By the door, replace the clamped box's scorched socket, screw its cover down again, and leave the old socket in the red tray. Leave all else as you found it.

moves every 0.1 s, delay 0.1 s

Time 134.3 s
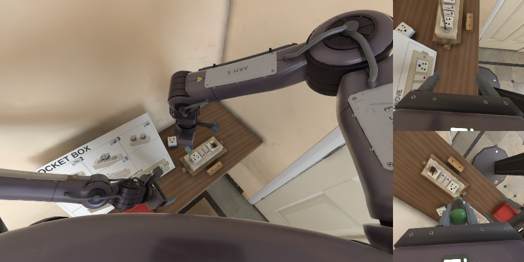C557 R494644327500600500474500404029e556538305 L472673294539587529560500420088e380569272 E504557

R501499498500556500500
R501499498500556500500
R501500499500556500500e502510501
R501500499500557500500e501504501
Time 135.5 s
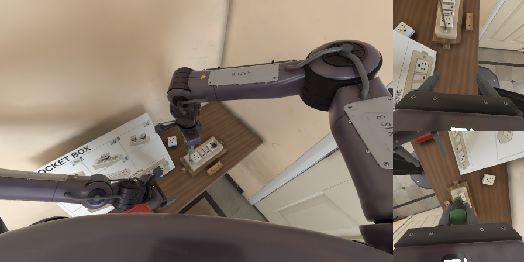C557 R494644327500600500470500595029e559547306 L472673294539587529560500420088e380569272 E504557

R500499498500556500500e499500501
R501499498500556500500e499503500
R501500499500553500500
R501502500500533500500
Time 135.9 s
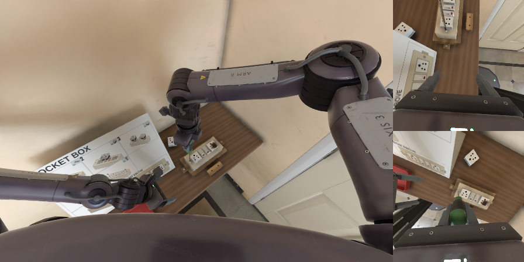C557 R494644327500600500552500585029e559547306 L472673294539587529560500420088e381569272 E504557

R501506498500508500500
R502504499500478501500
R502501499500455501500
R501501497501445500500
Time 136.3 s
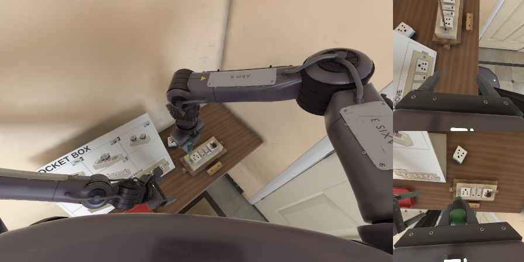C557 R494645327500600500564500577029e560549306 L472673294539587529560500420088e381569272 E504557

R501501498501443500500
R502501499500442500500e491484499
R502501499500442500500
R500501497501443499500e489483498
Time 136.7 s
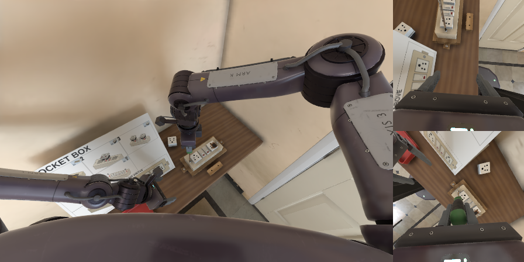C557 R494645328499600500486500599029e558543306 L472673295539587529560500420088e381569272 E504557

R500501497501443499500
R502501499500442500500e486481496
R502501499500443500500
R502501498501443500500
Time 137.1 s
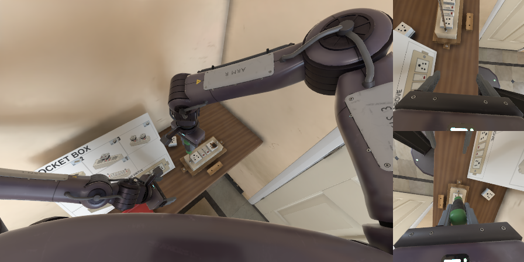C557 R494645328499600500416500554029e554535305 L472673294539587529560500420088e381569272 E504557

R502501498501443500500e492494498
R502501498501443500500e496501500
R501501500500443499500e497502500
R501501500500443499500e496502500
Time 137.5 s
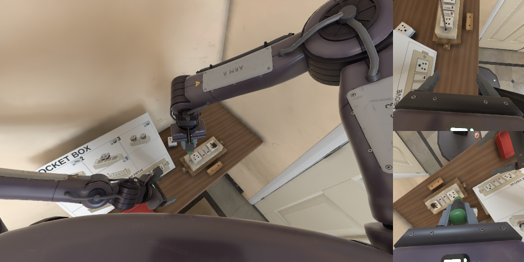C557 R494645327499600500404499472029e551530304 L472673295539587529560500420088e381569272 E504557

R502501498501443500500e497501500
R501501498501442500500e499501500
R501501500500442500500e500504501
R502501500500443500500e497501500
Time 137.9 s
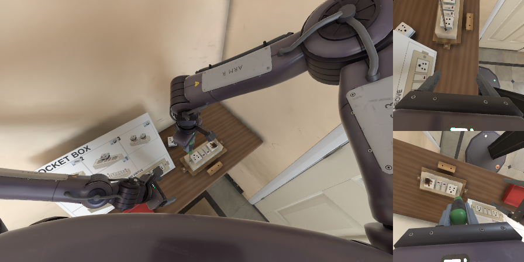C557 R494645327500600500459500409029e551530304 L472673294539587529560500420088e381569272 E504557

R501501498501443500500e498500500
R501501498501443500500e500503501
R501501500500447500500
R501501500500467500500
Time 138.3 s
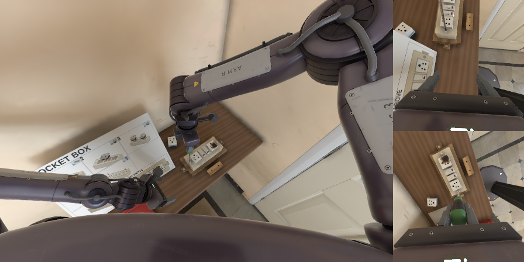C557 R494645327500600500542500409029e550530304 L472673295539587529560500420088e381569272 E504557

R501501498501488500500e499502500
hold
hold
R501498499
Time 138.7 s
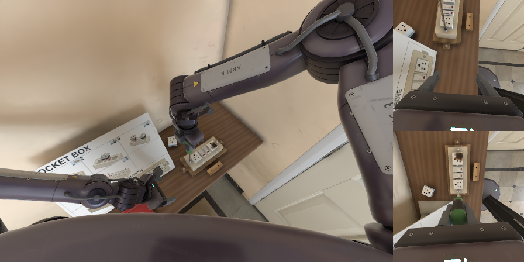C557 R494645327500600500566500425029e550529303 L472673294539587529560500420088e381569272 E504557

R502495499500503501500
R501494499500523500500
R501497499500545500500
R501499499500554500500
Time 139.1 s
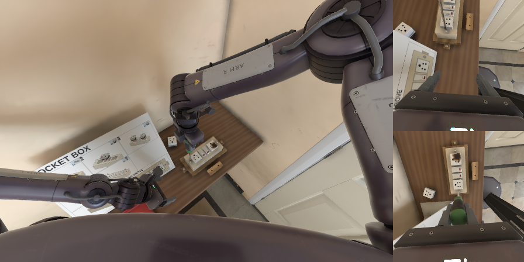C557 R494643327500600500554500416029e551530303 L472673294539587529560500420088e381569272 E504557

R501499499500556500500
R501499499500556500500
R501499499500556500500
R501499499500556500500
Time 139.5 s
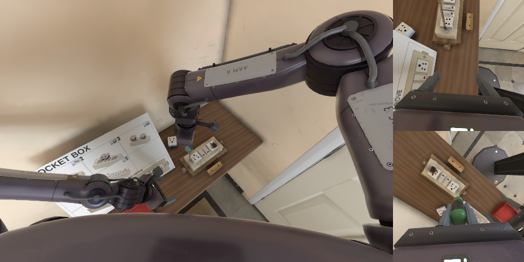C557 R494643327500600500473500404029e556538305 L472673294539587529560500420088e380569272 E504557

R501500498500556500500e507516502
R501500497501556500500
R501499497501557500500e504508501
R501499499500556500500e501504501
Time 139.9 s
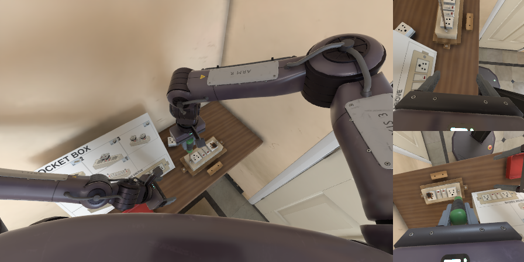C557 R494644327500600500410500457029e559545306 L472673294539587529560500420088e380569272 E504557

R501499499500556500500e500500501
R501499498500557500500e500501501
R501499498500556500500e500501501
R502499498500556501500e499500500 Le500500501
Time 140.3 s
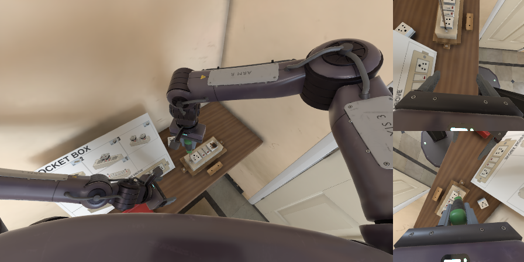C557 R494644327500600500408500540029e559547306 L472673294539587529560500420088e381569272 E504557

R501499499500556500500e500500501
R501499499500557500500e497499500
R500499499500557500500e499499501
R501499499500556501500e498498499
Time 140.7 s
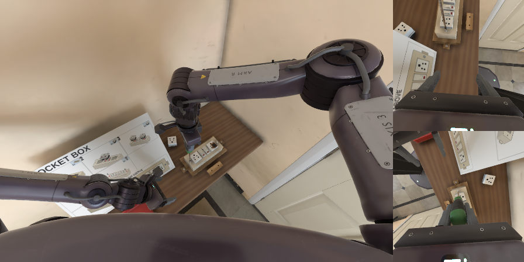C557 R494644327500600500470500595029e559546306 L472673294539587529560500420088e380569272 E504557

R502500498500556501500e498499500 Le500500501
R501499498500556500500e500503501
R500499499500553500500
R501504499499533500500
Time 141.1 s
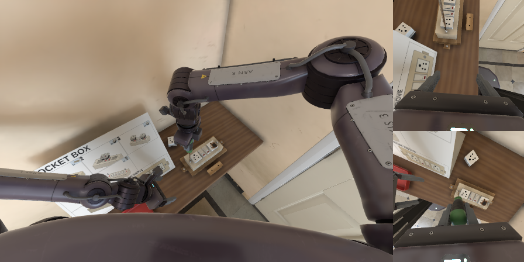C557 R494643327500600501552499585029e560546306 L472673294539587529560500420088e381569272 E504557

R501505499500508500500
R500503500500478500500
R501501499500455500500
R502501499500445501500
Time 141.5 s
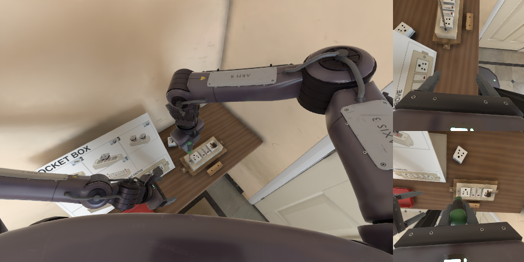C557 R494645327500600500564500577029e559549306 L472673294539587529560500420088e380569272 E504557

R501501497501443500500
R501501497501442500500e492485499
R501501499500442500500
R502501499500443500500e490484498
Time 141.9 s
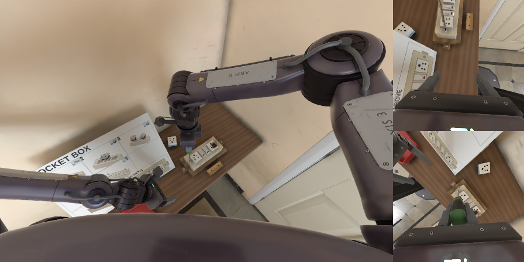C557 R494645327500600501486499599029e557542306 L472673295539587529560500420088e380569272 E504557

R502501497501443500500
R502501498501443500500e487482496
R500501499500443499500
R501501499500443499500
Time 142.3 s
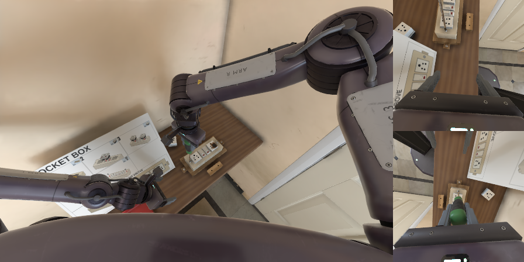C557 R494645327499600500416499554029e554534305 L472673294539587529560500420088e381569272 E504557

R502501498501443500500e492493498
R502501498501443500500e498500500
R502501499500443500500e499504501
R502501499500443500500e497502500
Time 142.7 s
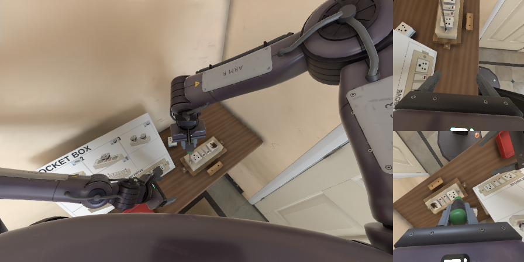C557 R494645327500600501404500472029e551530304 L473673295539587529560500420088e381569272 E504557

R502501500500443500500e498501500
R502501498501443500500e497502500
R502501499501443500500e497501500
R502501499501443500500e497504501
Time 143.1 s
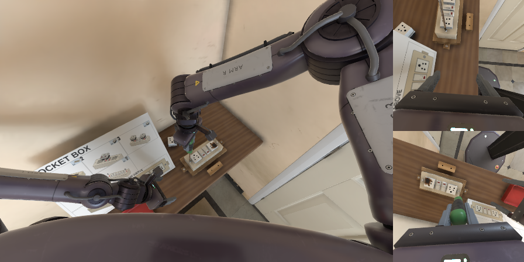C557 R494645328499600500449499414029e551530304 L472673294539587529560500420088e381569272 E504557

R500501500500443499500e498504501
R502501499501444500500e496502500
R501501498501447500500e498502500
R501501498501466500500
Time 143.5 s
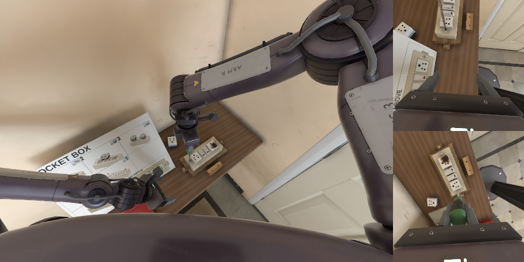C557 R494645328500600500532500405029e550530304 L472673295539587529560500420088e381569272 E504557

R501501500500488500500
hold
hold
R501498499
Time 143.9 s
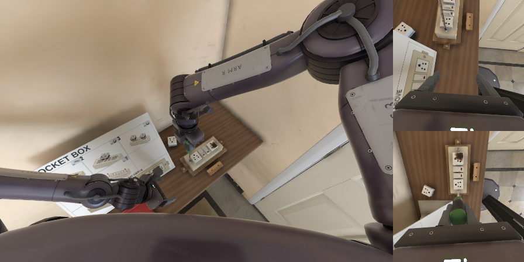C557 R494645328500600500566500425029e550530303 L472673295539587529560500420088e381569272 E504557

R501495498501504500500
R501494498501524500500
R501496499500545500500
R501499499500554500500
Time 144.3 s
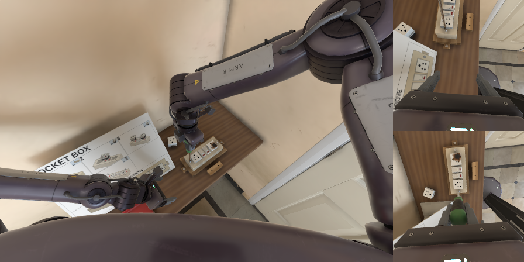C557 R494643327500600501554501416029e552530303 L472673294539587529560500420088e381569272 E504557

R502500498500556501500
R503499499500557501500
R501499499500556500500
R501499498500556500500
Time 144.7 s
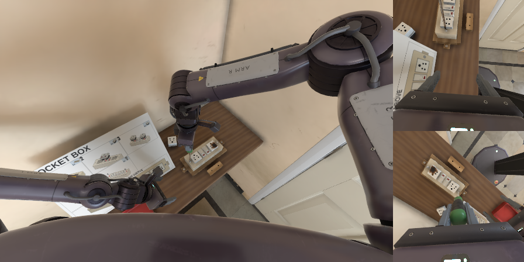C557 R494643327499600500473500404029e557538305 L472673294539587529560500420088e381569272 E504557

R501499498500556500500
R500500498500556500500
R500500498500556500500e501507501
R501499499500556500500e500498501
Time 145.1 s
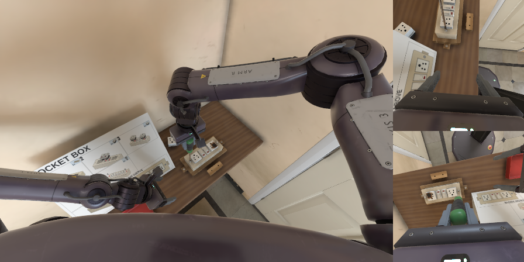C557 R494643327500600500410500457029e559546306 L472673294539587529560500420088e380569272 E504557

R501498499500556500500e498500500
R501500498500557500500e497498500
R501500499500557500500e500501501
R502499499500556501500e500501499
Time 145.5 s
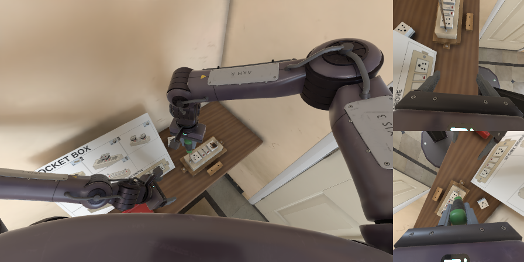C557 R494643327500600500408500540029e559546306 L472673294539587529560500420088e381569272 E504557

R501499498500556500500e501501501
R501498498500556500500e498501500
R500499498500556500500e496498500
R500500499500557500500e499502501
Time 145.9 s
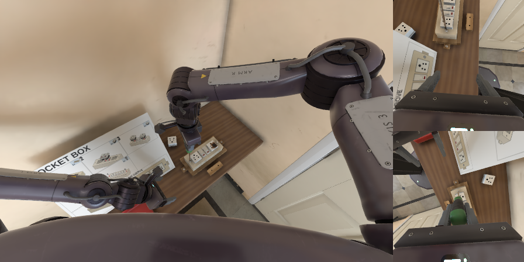C557 R494643327500600500470500595029e560546306 L472673294539587529560500420088e380569272 E504557

R501499499500557501500e499501500 Le500500500
R502499498500556501500e499498499
R501499499500552500500e498499500 Le500500501
R501502500499533500500
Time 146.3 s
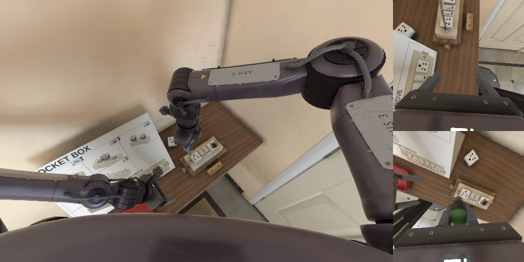C557 R494642327499600501552500585029e560545306 L472672294539587529560500420088e380569271 E504557

R500505500500508500500
R501506498500478500500
R501501497501455500500e493485499
R501501497501445500500
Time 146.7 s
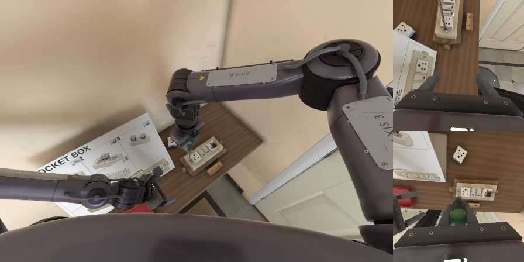C557 R494645327500600500564500577029e558546306 L472673294539587529560500420088e380569272 E504557

R501501499500442500500
R502501499500443500500
R501501499500443500500
R501501499500443500500
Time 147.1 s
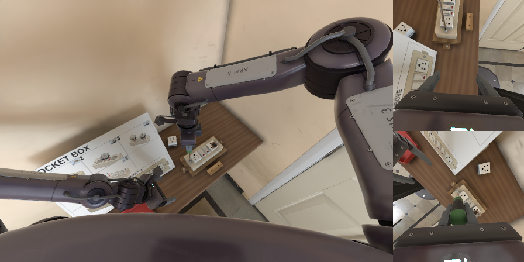C557 R494644327499600500486500599029e556538306 L472672294539587529560500420088e380569272 E504557

R502501497501443500500
R502501497501442500500
R501501499500442499500
R501501499500443499500e493496499
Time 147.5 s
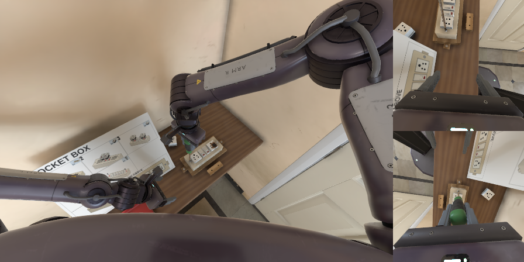C557 R494644327499600500416499554029e552532304 L472672295539587529560500420088e380569272 E504557

R502501498501443500500e497499500
R502501499500443500500e498500500
R502501499500443500500e499504501
R502501498501443500500e500504501
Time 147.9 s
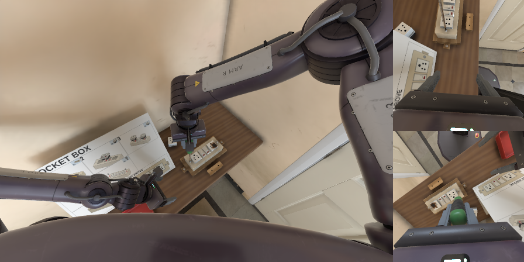C557 R494645327500600500404500472029e551530304 L473673295539587529560500420088e381569272 E504557

R502501498501443500500e498502500
R502501500500443500500e496501500
R501501500500443499500e496502500
R500501499501442499500e497502500
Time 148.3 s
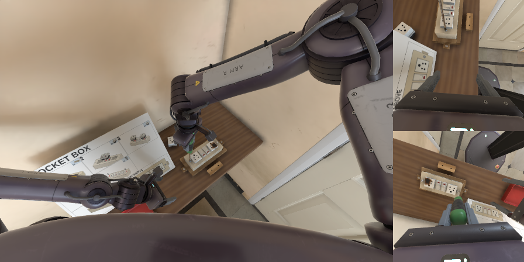C557 R494645327499600500458500409029e551530304 L472673295539587529560500420088e381569272 E504557

R502501499501443500500e498501500
R502501498501443500500e500503501
R501501498501447500500e499503501
R501501500500466500500
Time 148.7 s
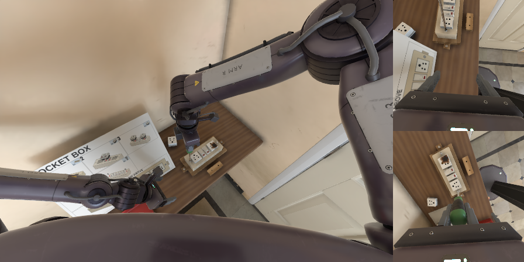C557 R494645327500600500541500409029e551530304 L472673295539587529560500420088e381569272 E504557

hold
hold
hold
R501498499
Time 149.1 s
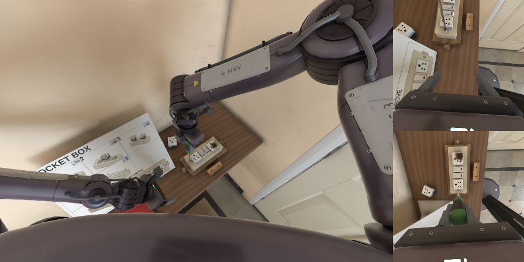C557 R494645328500600499566500425029e550530304 L472673294539587529560500420088e381569272 E504557

R501494498501503500500
R501494498501523500500
R502497499500545501500
R503499499500555501500
